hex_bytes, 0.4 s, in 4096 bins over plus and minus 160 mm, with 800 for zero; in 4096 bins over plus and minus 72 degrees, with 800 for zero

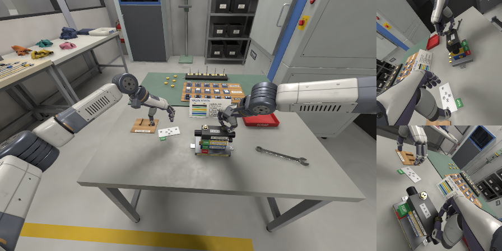R 153 410 427, 0 100 0, -43 1 90, 5, tips 18 32 107, 18 60 108, 6 45 64, -10 42 57, -22 41 51. L -119 423 485, 0 100 0, -93 0 -37, 70, tips 15 -4 125, 21 -90 126, 4 -90 125, -12 -90 122, -27 -91 109. Base. Head -2 43. Camera 534, 0 68 73, 100 0 0

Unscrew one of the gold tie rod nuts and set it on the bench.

8098167FE7FE7F84DFFFF7F780D7F18008008008008027E88008008007FC7FE7F1800800800800800800445800800800800800800800800800800800800800800800800800800800800
